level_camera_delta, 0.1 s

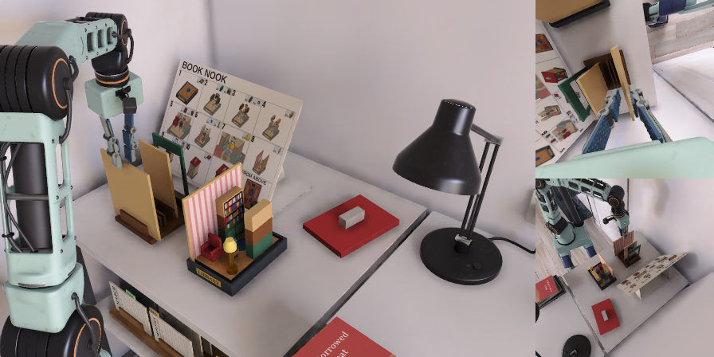R -328 608 987, -9 99 8, -66 0 -75, 22. Base. Camera 817, -2 57 82, 100 3 0

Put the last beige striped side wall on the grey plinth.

R500520500500500500500 B500500500
